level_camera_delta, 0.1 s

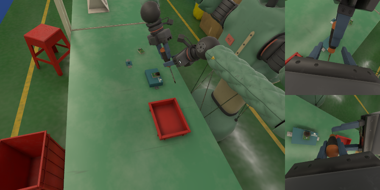R 128 508 637, 41 84 -36, 63 -55 -56, 29. L 149 520 616, -53 71 47, 67 0 75, 62. Camera 718, 2 79 61, 100 -2 0

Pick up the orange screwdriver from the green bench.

R490497511513500515471 L500500500
